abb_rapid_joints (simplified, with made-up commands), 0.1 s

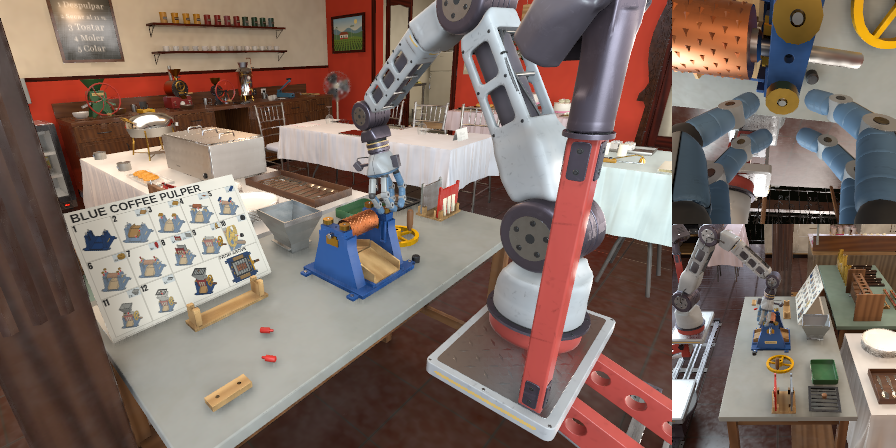R joints 12 23 108 -6 63 72, 733 -115 181, -26 -4 -96, 17 -99 0, 37, tips 17 -27 146, 18 25 146, -18 19 145, -18 -19 145. Torso joints 369. Base. Camera 107 699 550, 67 -64 -38, -70 -71 -3
MoveAbsJ [11.8,23.3,108.2,-6.1,62.9,71.8], v10, fine, tool0;
g_MoveTo 36.7;
Set_thumb [17.4,-27.5,146.1];
Set_index [18.4,25.2,146.1];
Set_middle [-18.4,18.8,144.8];
Set_ring [-18.4,-18.8,144.6];
Set_torso [368.9];
Set_base [0.0,0.0,0.0];

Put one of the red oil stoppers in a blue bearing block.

g_MoveTo 35.2;
Set_thumb [18.3,-25.5,147.1];
Set_index [18.4,25.9,146.1];
Set_middle [-18.4,24.8,146.8];
Set_ring [-18.4,-24.1,146.1];
Set_base [0.0,0.1,0.0];
